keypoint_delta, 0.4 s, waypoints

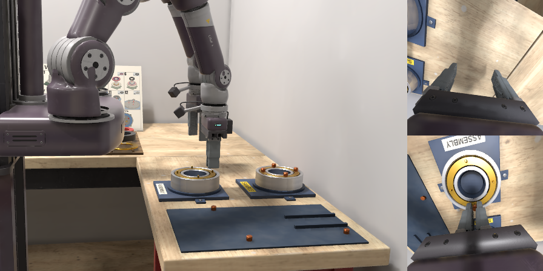R 35 312 1231, 1 100 0, -19 0 98, 11. L -6 283 1466, 1 100 0, -38 0 93, 81. Base. Camera 390, 1 19 98, 100 -4 0

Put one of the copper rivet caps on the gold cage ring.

R502504499496500514500500493 L500500500 B500500500
